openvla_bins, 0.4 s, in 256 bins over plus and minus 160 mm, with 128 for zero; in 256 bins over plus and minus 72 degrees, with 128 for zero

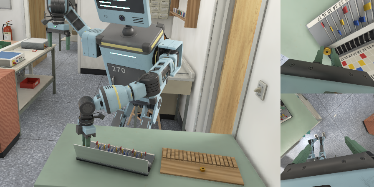R -447 -260 1464, -8 93 35, -90 -22 37, 110. L -254 248 1252, -8 94 34, 52 33 -78, 23. Base. Camera 1477, 8 -93 -35

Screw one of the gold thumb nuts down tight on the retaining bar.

128 128 128 128 128 128 255 128 128 128 128 128 128 88 128 128 128
